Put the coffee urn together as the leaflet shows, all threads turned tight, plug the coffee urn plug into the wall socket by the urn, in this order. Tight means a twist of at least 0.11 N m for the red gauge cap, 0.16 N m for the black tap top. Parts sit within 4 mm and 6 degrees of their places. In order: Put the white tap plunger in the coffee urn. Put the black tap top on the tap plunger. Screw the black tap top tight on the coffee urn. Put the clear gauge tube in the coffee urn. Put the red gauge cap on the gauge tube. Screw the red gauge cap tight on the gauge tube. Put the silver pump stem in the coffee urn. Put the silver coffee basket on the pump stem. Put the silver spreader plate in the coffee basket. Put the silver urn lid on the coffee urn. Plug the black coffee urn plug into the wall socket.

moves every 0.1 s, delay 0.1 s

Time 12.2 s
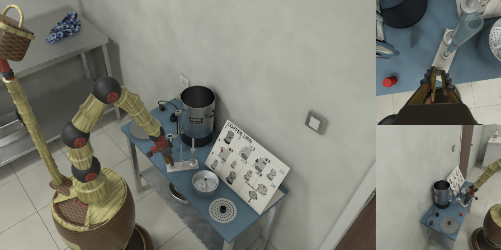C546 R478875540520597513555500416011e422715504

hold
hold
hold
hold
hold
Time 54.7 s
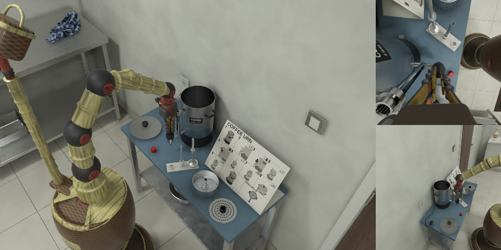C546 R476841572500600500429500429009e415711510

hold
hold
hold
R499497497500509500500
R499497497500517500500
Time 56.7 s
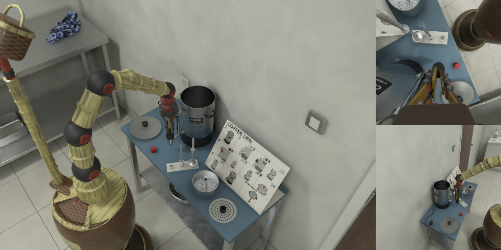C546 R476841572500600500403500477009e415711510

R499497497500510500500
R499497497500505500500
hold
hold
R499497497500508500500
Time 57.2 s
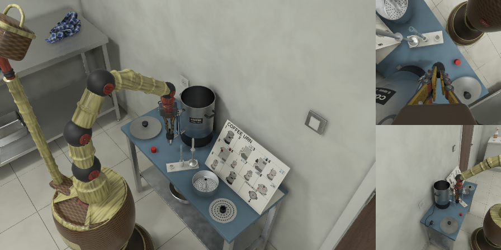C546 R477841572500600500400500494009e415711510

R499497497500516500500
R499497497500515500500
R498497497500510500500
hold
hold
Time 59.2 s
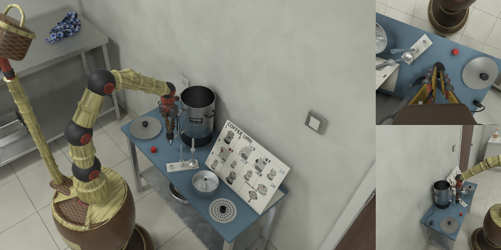C546 R477841572500600500413500550009e415711510

hold
R498497497500500500500
hold
R498497497500500500520
hold
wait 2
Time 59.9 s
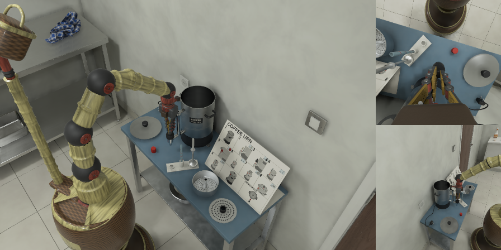C546 R477841572500600500416500554009e415711510

hold
hold
hold
hold
R500499499500496500500
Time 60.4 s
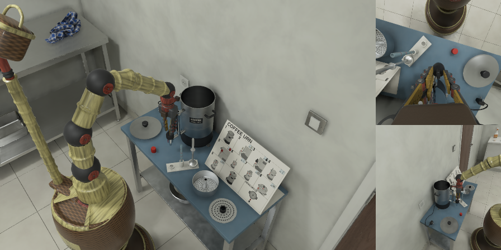C546 R476841571500600500416500553029e415711510

R499498499500478500500
R499498499500459500500
R499499499500448500500
R500499499500446500500
R500499499500446500500
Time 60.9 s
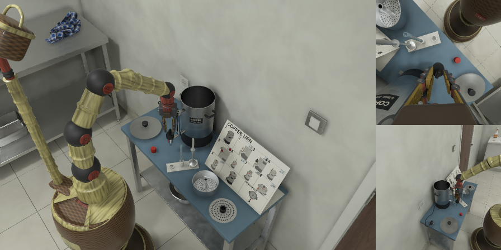C546 R476841571500600500400500497029e415711510

R500498499500446500500
R500498499499446500500
R500498499499446500500
R499499499500446500500
R499499499500446501500
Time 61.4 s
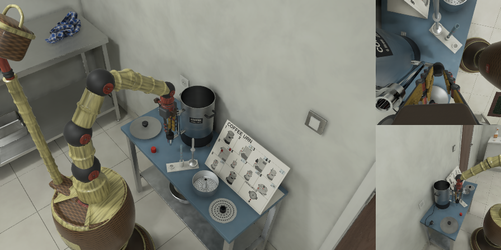C546 R476841571501600500447500415029e415711510

R500498498500446501500
R500498499500446500500
R500499499500446500500
R499499499500446500493
R500498499500446500500
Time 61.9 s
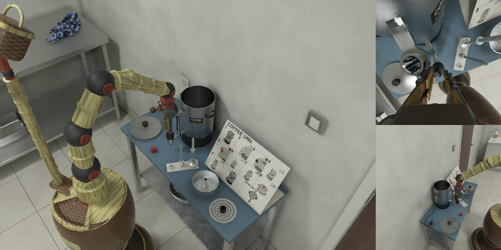C546 R476841571500600500541500409029e415711510

R500498499500449500500
R500498499500467500500
hold
hold
R500499499500500500478
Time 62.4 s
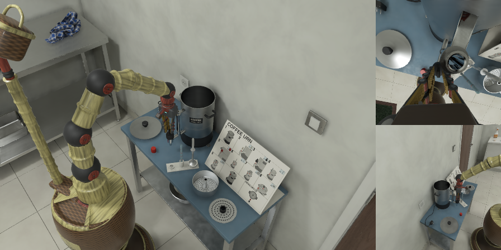C546 R476841571500600500585500447022e415711510

hold
hold
hold
hold
hold
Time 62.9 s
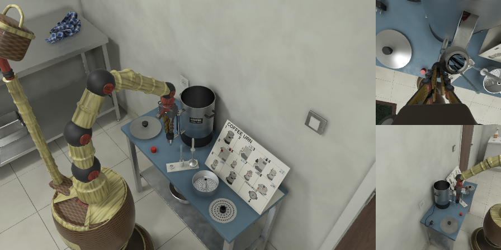C546 R476841571500600500585500447009e415711510

hold
hold
hold
hold
R499498499500509500500
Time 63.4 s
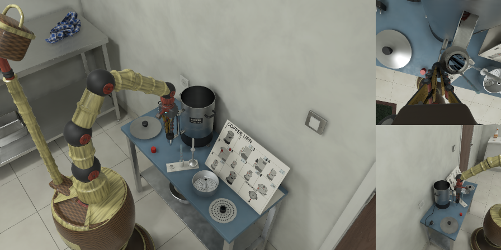C546 R476841571500600500585500447009e415711510

R499498499500517500500
R500498499500516500500
R500498499500510500500
hold
hold
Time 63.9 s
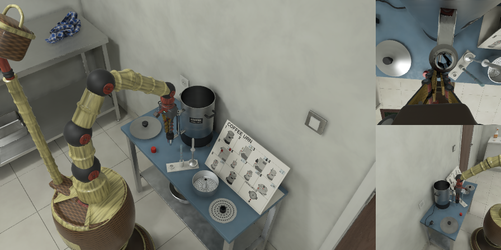C546 R476841571500600500572500431009e415711510

hold
R500498499500509500500
R500498499500517500500
R500498499500516500500
R500498499500510499500
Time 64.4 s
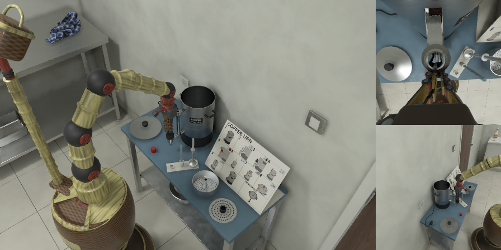C546 R476841571500600500561500421009e415711510

R500498499500505499500
hold
hold
R500498499500509500500
R500498499500516500500
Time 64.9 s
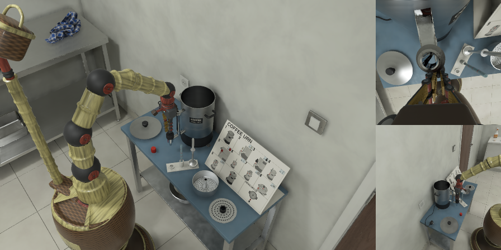C546 R476841571500600500555500416009e415711510

R500498499500515499500
R500498499500510500500
R500498498500505500500
hold
hold
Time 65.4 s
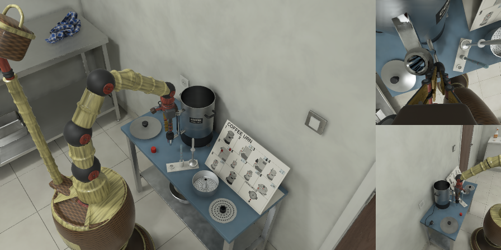C546 R476841571500600500537500407009e415711510

R500498498500509499500
R500498499500517499500
R500498498500516500500
R500498498500510500500
hold
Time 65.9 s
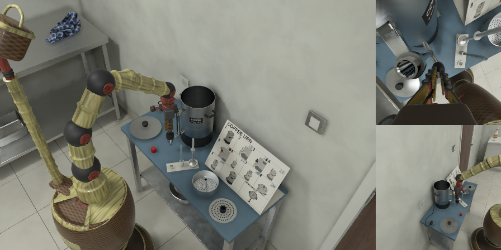C546 R476841571500600500519500402009e415711510

hold
hold
R500498498500509499500
R500498498500517499500
R500498498500516500500
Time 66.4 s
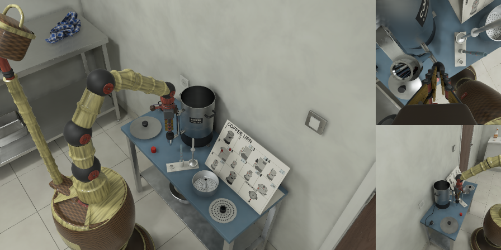C546 R476841571500600500509500400009e415711510

R500498498500510500500
R500498498500505499500
hold
hold
R500498498500508500500
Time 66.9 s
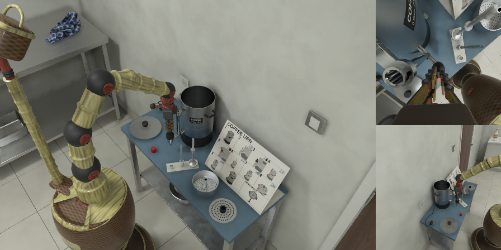C546 R476841571500600500496500400009e415711510

R500498498500516500500
R500498498500516499500
R500498498500510500500
R500498498500505500500
hold
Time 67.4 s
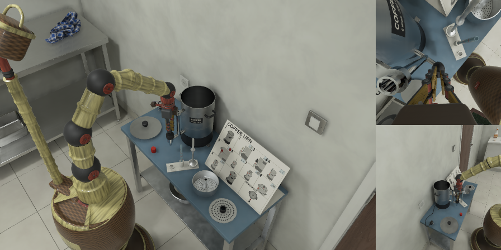C546 R476841571500600500476500403009e415711510

hold
R500498498500508500500
R500498498500516500500
R500498498500516500500
R500498497500510500500
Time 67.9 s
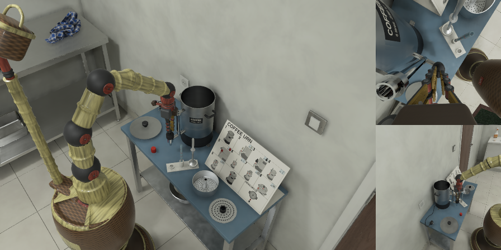C546 R476841571500600500462500408009e415711510

R500497497500505500500
hold
hold
R500497497500509500500
R500497497500516500500
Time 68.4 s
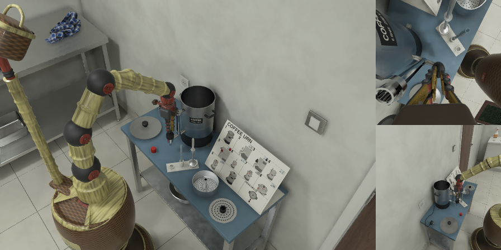C546 R476841572500600500455500411009e415711510

R500497497500515500500
R500497497500510500500
R500497497500505500500
hold
hold
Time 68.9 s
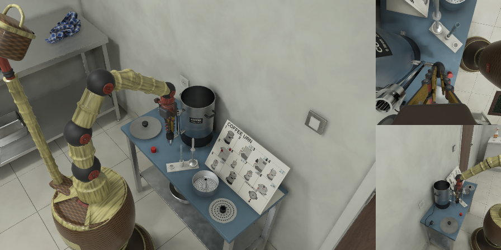C546 R476841572500600500438500421009e415711510

R500497497500509500500
R500497497500517500500
R500497497500516500500
R500497497500510500500
hold
